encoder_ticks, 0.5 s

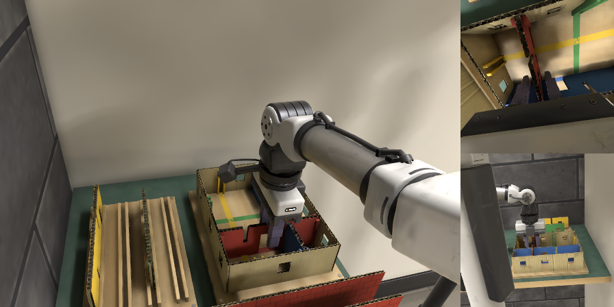R joints -73 94 101 133 -85 -79 -87, 587 45 59, 0 0 -100, 45 -89 0, 30. Torso joints 613. Base. Camera 595 505 521, 13 -83 -55, -98 -20 6
1220,3120,3197,3559,1078,1148,1061,30,613,0,0,2048

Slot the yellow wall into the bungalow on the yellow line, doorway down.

1213,3156,3124,3557,1001,1119,1088,30,613,0,0,2048
